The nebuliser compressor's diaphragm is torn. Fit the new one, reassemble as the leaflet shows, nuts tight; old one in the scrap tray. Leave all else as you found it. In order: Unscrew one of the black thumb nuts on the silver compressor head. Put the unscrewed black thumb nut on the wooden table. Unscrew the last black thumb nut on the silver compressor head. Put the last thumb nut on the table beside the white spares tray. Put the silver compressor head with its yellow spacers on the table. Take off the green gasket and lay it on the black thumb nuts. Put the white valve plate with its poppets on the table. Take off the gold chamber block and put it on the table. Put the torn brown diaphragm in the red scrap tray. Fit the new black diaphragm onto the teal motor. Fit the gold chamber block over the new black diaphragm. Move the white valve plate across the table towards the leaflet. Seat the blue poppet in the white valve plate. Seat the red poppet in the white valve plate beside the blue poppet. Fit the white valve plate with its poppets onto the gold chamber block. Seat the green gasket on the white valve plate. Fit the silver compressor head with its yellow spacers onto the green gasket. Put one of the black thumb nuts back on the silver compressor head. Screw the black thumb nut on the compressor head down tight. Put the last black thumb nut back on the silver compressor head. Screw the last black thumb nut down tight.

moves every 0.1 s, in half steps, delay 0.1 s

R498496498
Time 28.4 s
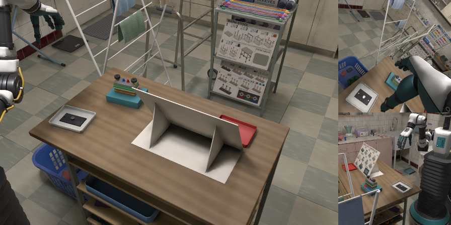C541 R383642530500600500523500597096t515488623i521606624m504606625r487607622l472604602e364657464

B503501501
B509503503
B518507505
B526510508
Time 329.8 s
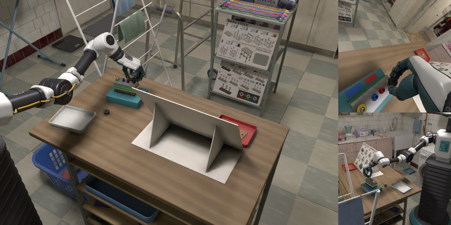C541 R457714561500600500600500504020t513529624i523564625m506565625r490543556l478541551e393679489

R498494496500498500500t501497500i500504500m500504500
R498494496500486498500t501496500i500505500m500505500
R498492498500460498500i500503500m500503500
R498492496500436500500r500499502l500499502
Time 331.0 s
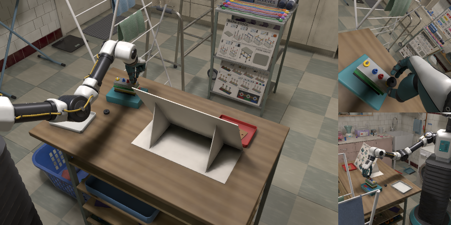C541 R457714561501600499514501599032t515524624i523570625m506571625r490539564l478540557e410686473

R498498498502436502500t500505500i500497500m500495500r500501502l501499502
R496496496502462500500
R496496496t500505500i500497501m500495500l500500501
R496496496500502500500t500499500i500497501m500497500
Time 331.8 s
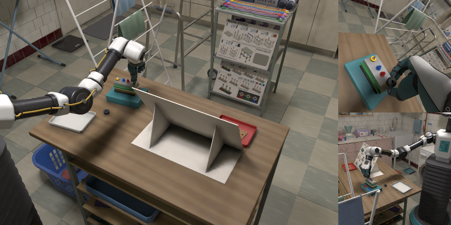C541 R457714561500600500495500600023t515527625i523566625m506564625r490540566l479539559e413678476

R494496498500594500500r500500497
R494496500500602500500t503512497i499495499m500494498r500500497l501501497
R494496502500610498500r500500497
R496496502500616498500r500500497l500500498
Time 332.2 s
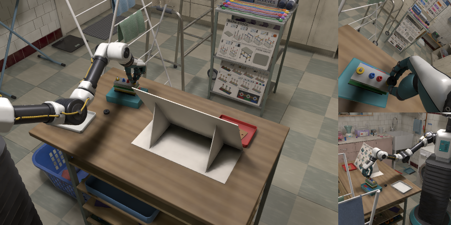C541 R457715560499600500558501581020t513529624i523565625m506563625r490540562l479540555e407690474

R496496502500608498500r500500497l500500498
R496496502500594498500
R496496500500584498500t504513497r500501497l500501498
R496494500500562498500t502507498i500498499m500497499r500500499l500500499
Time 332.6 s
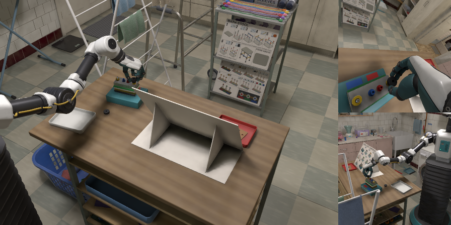C541 R457715560500600500597500523020t513529624i523564625m506563625r491540559l479540553e396685484

Rt501500500i500501500m500499500r500500501l500500501
Rt501498500i500502500m500502500
R496494500500496500500t501496500i500504500m500504500
R496492498498480500500t501496500i500504500m500504500
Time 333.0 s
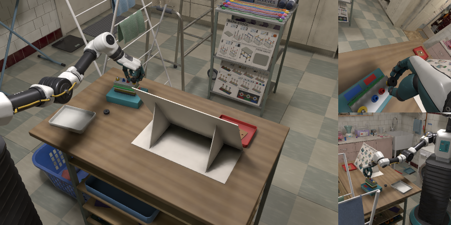C541 R457714561500600500600500503024t512527624i523566625m506565625r491540559l479540554e393678490

R498492496498452500500i500502500
R498492496500430500500m500502500r500500501
R500492496500414500500t501499500i500501500m500502500r500500502l500499502
R500494496500398500500t502500500m500502500r500499503l500499504
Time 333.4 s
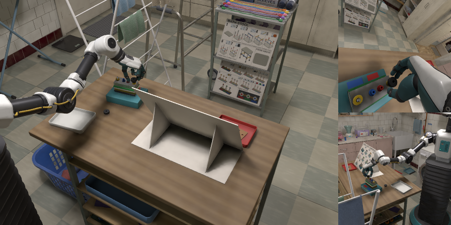C541 R457714561500600500592500538030t513523624i523569625m506568625r491540560l479540554e396685484

R498496498500386502500r500499503
R498496498502388502500l500500503
R498496498502396502500r500500502
R498498498502408502500l500500502
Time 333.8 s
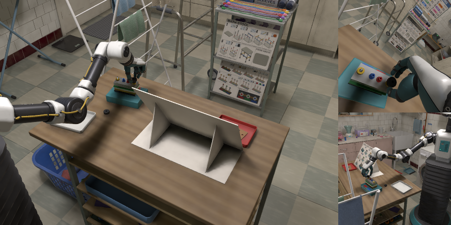C541 R457714561501600499540501592032t515523624i523570625m506570625r491539563l478539558e407689474

R498496498502420502500r500500502
R498496498502428502500
R496496498500444502500t500505500i500497500m500496500r499501501
R496496496500472500500
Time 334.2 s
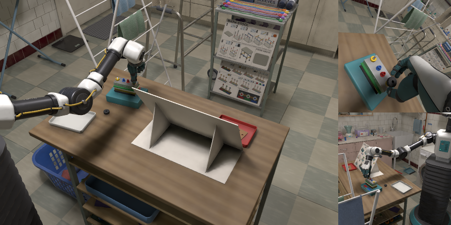C541 R457714561500600500485500599031t515523624i523570625m506570625r491539565l478539560e413679476

R496496496500494500500i500497500m500496500
R498496496502504500500t500499500i500497500m500497500l501500500
R498496496502520500500t501503499i500501500m500499500
R498496496500546500500t501507498i500499500m500498499r500500499l501500498
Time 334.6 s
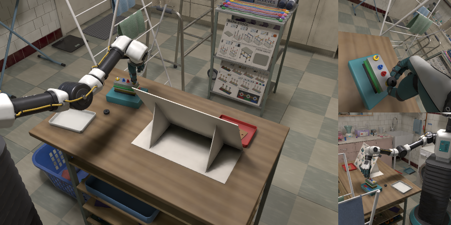C541 R457714561500600500480500598025t515525624i523566625m506565625r490540566l479539560e413675478

R496496498500570500500t501512497i500497499m500497498r500500497
R494496498500584500500t501512497m500496498l501500497
R494496500500596500500i500496499r500500497
R494496500500604500500t504511497r500500497l501500497
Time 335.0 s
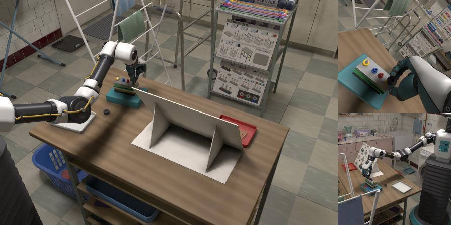C541 R458715560500600500530501595020t513529623i524565625m506564624r490540563l479539557e411686473

R494496502500612498500
R494496502500616498500r500500497l500500498
R494496502500604498500r500501497l500500498
R496494502500588498500t505511498l500500498
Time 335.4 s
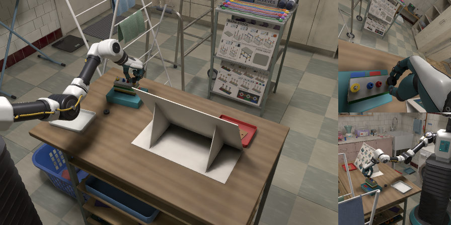C541 R457715560499600500588501547020t513529623i524565625m506563624r490540560l479540554e400689479

R496494502500580498500t505510498
R496494502500554498500t502505499i500499500m500499500
Rt500500499i500501500m500501500r500499501l500500501
R498494502500502500500t500498500i500503500m500502500
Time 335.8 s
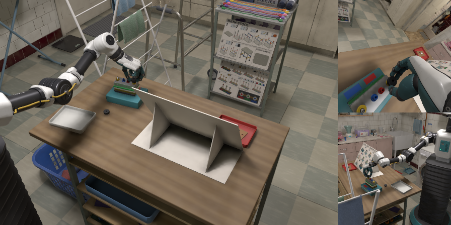C541 R457715560500600500600500503021t512529624i524565625m506564624r490541558l479539553e393678489

R498494500500496500500t501497500i500503500m500503500
R498492498498474500500i500502500
R496492496498446500500
R498492496500428500500t501500500m500501500r500500502l501500501
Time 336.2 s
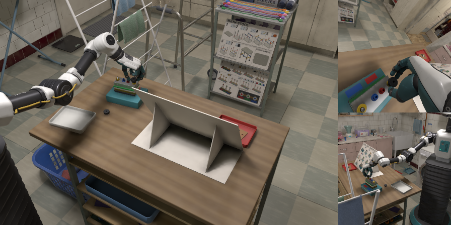C541 R457714561500600500599500515027t512526623i524568625m506567624r490540559l478539554e393679489

R498492496502412500500t502499501i500502501m500502501r500500503l500500503
R500494496502394500500t502498501m500503501r500501503
R498496498500384500500r500501503l500500503
R498496498500386500500t501499500i500501500r500501503
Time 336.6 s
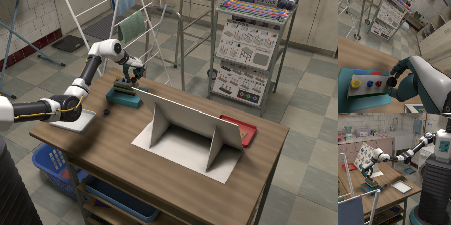C541 R457714561500600499569500572030t514524624i524569626m506569625r490540562l478539556e401690478

R498496498502396502500r500500502l501500502
R498498498502410502500r500500502
R498498498502424502500l500500501
R498498498500430502500t500501500i500499500m500499500l500500501
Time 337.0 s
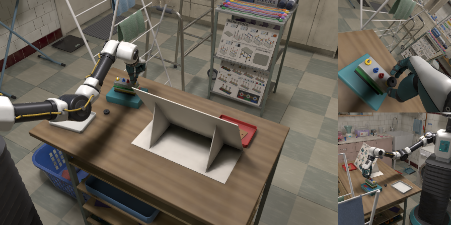C541 R457714561501600499507501600032t515524624i524570625m506570625r490540565l479539559e411685473

R496496498500450502500t500505500i500495500m500495500r500500501
hold
R496496496502498500500t501500500i500499500m500501500
R498496496502504500500t501504499i499500499m500500499r500500499l500500499
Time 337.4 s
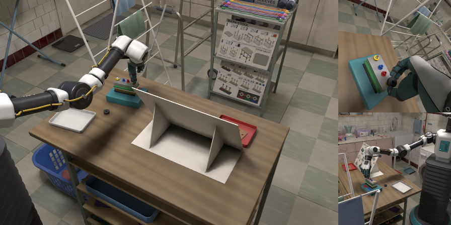C541 R457715561500600499479501598025t514526624i524566625m506566625r490540566l479539560e413674478

R498496496t501509498i499498499m500498499r500500497l500500497
Rt501512497i499495499m500495498l501500497
Ri500496499r500500497
R496494498500508500500t501511497i500495499m500496499r500500497l501501498
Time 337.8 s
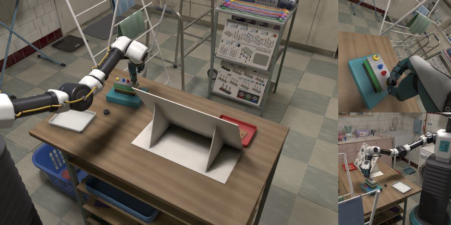C541 R457715561500600500480500598021t515528624i523565625m506564624r490540563l479539557e414676477

R496496500500536500500l500500498
R494496500500566500500r500500497l500500498
R494496498500584498500t502511497l500500498
R494496498500596498500r499500497l500501498
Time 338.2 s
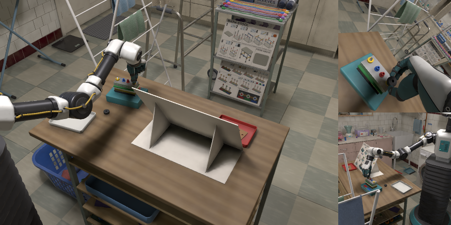C541 R457715561500600500511500599020t514528624i524564625m506563624r491540560l479540554e412682474

R496496500500604500500l500501498
R496496500500612500500r500501498l500501498
R496496500500616498500
R496496502500608498500
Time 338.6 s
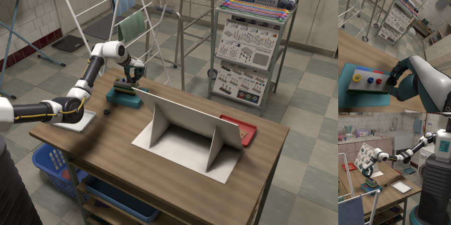C541 R457715560499600500574501567020t514529624i524564625m506563624r490541557l478541552e403690476

R496496502500592498500t504511497r499501499l500501499
R496496500500582498500
R496494500500560498500t503506499i500498500m500499500r500501500
R496494500500530498500t500501500i500501500m500499500r501499501l500499501
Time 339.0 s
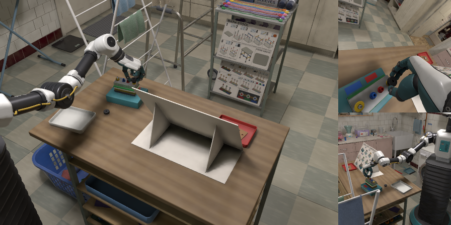C541 R457715561499600500600501510020t513528624i524564625m506564624r490542556l478542551e394681487

R498494500500506498500t500498500i500502500m500502500
Rt500497500i500504500m500503500
R496492498500480500500i500503500
R496492496500452500500
